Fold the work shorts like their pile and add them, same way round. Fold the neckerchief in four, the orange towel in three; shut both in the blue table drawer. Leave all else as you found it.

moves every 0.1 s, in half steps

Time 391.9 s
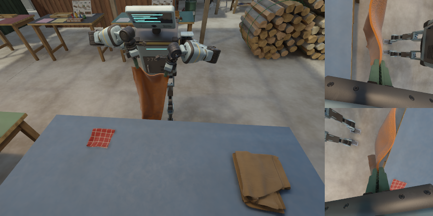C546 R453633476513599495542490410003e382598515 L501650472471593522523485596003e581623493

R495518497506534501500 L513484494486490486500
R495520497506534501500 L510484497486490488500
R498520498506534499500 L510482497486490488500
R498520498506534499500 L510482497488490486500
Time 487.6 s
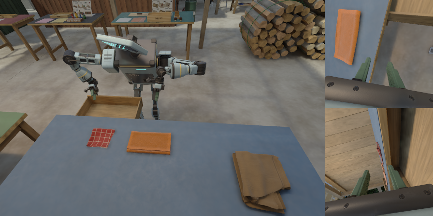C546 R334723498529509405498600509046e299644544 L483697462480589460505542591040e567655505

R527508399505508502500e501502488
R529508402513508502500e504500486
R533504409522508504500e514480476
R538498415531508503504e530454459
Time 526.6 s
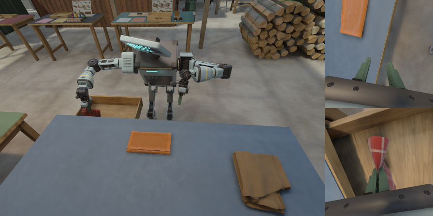C546 R327742477493599493508508599003e338673558 L526697450479589460507542591040e610655491

R504520523487500501500
R501520522488500502500
R501522522489500501500
R503524521488500500500
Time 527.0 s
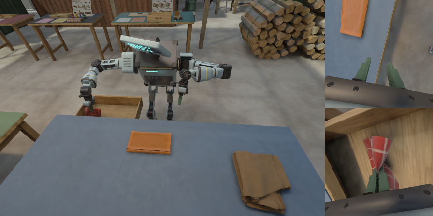C546 R327747482491598483508518598003e340680569 L526697450479589460507542591040e610655491

R502524520488500500500
R502524520489500501500
R503526517489500501500
R503526517491500500500e510512526
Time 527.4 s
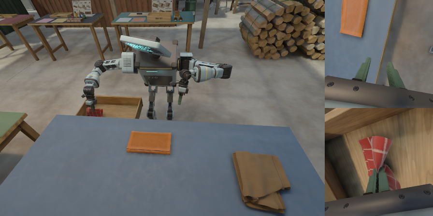C546 R328752486491596475508526596003e343686577 L526697450479589460507542591040e610655491

R502522512493500499500
R500516509494500501500
R500508504
hold
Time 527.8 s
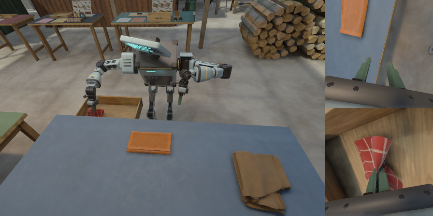C546 R328756489491595470508531595003e344688581 L526697450479589460507542591040e610655491

hold
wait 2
R499502503
R501506506
R500508509502500499500
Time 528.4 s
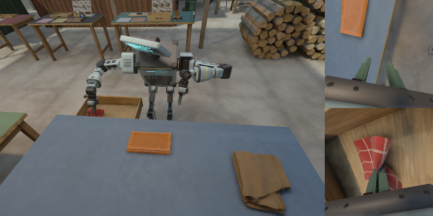C546 R328757490491595470508531595003e344688581 L526697450479589460507542591040e610655491

R500508509
R500508509502500499500
R501508511
R500506509503500501500
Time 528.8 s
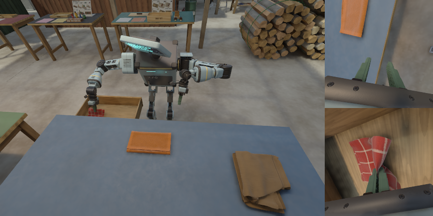C546 R328759491491595471508530595003e345688582 L526697450479589460507542591040e610655491

R502506508
R502508508
R500508509502500499500
R500508509
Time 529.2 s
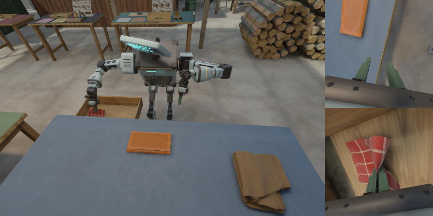C546 R328760493491596473508528596003e345688583 L526697450479589460507542591040e610655491

R500508509503500501500
R500508509503500501500
R500508509504500500500
R501508511
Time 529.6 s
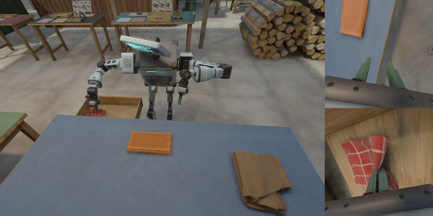C546 R329762495491596475508526596003e345688583 L526697450479589460507542591040e610655491

R500508509502500499500
R500508509503500498500
R502508508504500500500
R502508508
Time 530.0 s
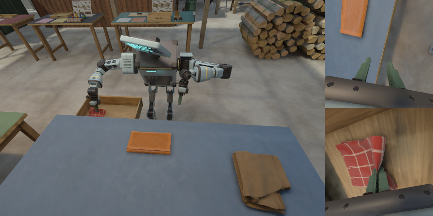C546 R329764497491597477508524597003e345688583 L526697450479589460507542591040e610655491

R499508507503500501500
R500504504
hold
R500500500
hold
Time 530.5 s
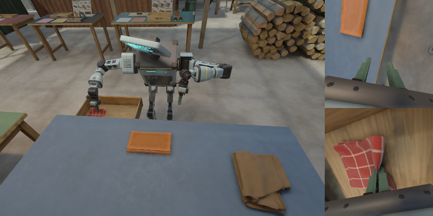C546 R329765498491597478508522597003e345688583 L526697450479589460507542591040e610655491

R498500501500500500511
R498498505
R500496512500502500515
R502496512
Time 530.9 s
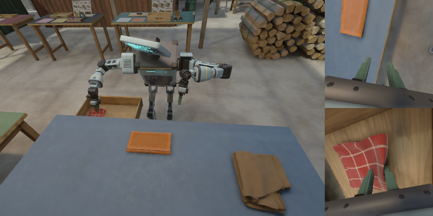C546 R329764499491597478509522597026e346689585 L526697450479589460507542591040e610655491

R503498514500500500512
R501498513
R500498512
R500500509
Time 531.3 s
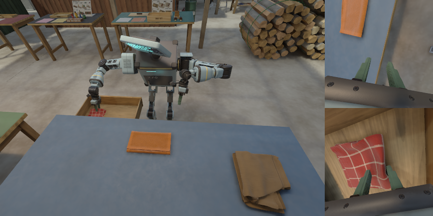C546 R329764502491597478509522597038e347689588 L526697450479589460507542591040e610655491

R500496504
R501480502503500498500
R501460502508500498503
R500438500511500499500
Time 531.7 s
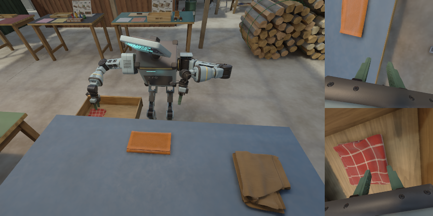C546 R329758503492598482509519598041e347689588 L526697450479589460507542591040e610655491

R497424499512500500500
R499420498509500500500
R501428497
R499458498
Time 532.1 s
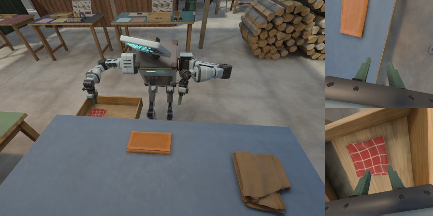C546 R329742503492599486509514599041e346686587 L526697450479589460507542591040e610655491

R499488498
hold
hold
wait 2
R503502498
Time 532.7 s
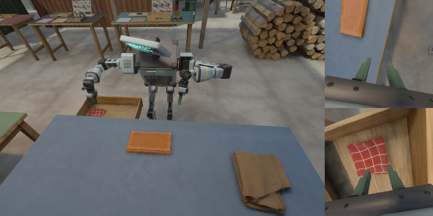C546 R329742503492599487509514599041e346686587 L526697450479589460507542591040e610655491

R507502496499500498500
R509502492498500497500
R513504490497502495500e501508497
R516506488497502495500e501512493
